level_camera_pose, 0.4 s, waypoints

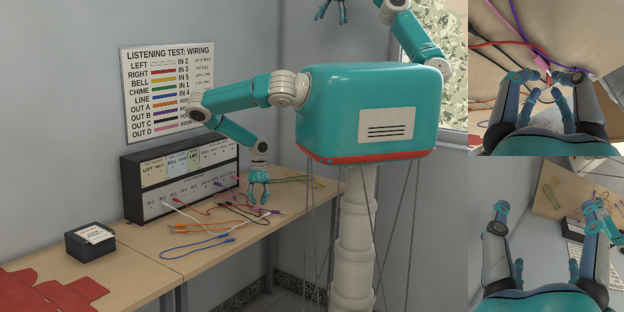R 403 -3 1953, -13 98 12, -91 -7 -40, 126, tips 0 -73 123, 72 0 123, 0 72 123, -72 0 123. L 90 672 1632, 0 99 -15, 72 11 69, 29, tips 0 21 123, 21 0 123, 0 -21 123, -21 0 123. Base. Camera 1485, 0 29 96, 100 1 0
R601499738487598512409493460126t500500500i500500500m500500500r500500500 L523668658500599485572511569029t500500500i500500500m500500500r500500500 B500500500

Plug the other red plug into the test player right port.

L511669667501600497571502571012t500489497i487500495m500514495r514500495
